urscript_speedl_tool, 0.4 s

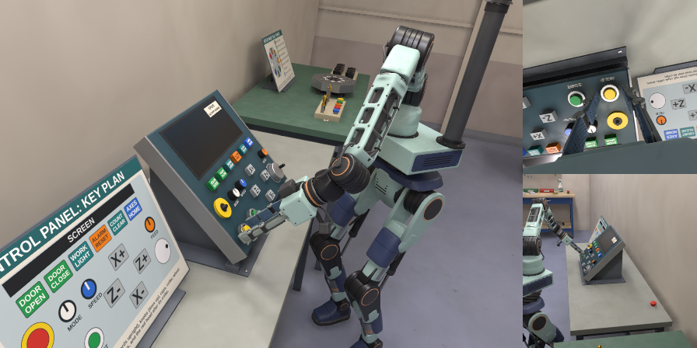R 29 573 801, -68 70 21, -24 5 -97, 51. Base. Camera 1480, 4 47 88, 100 -9 0

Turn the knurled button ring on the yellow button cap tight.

speedl(in_tool([-0.001, -0.002, 0.001, -0.02, 0.00, -2.17]), a=5)
rq_move(161)
set_base([0.000, 0.000, 0.000])
